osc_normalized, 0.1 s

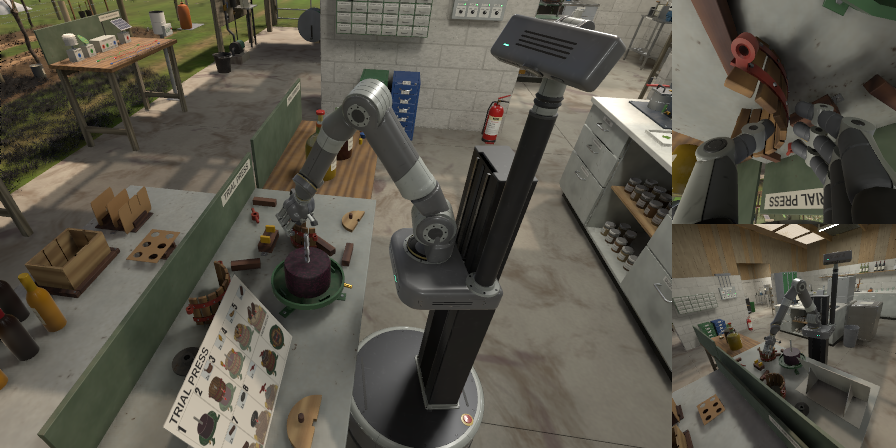R 499 -306 884, 24 -34 -91, 82 58 0, 25, tips 0 -25 176, 30 23 178, 0 23 178, -30 23 178. Base. Camera 370 878 1790, -2 -79 -61, -100 2 1

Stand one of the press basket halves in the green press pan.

[0.000, 0.000, 0.000, -0.007, 0.000, 0.005, 0.68, 0.000, 0.000, 0.000, 0.000, 0.000, 0.000, 0.000, 0.000, 0.000, 0.000, 0.000, 0.000, 0.000, 0.000, 0.000]
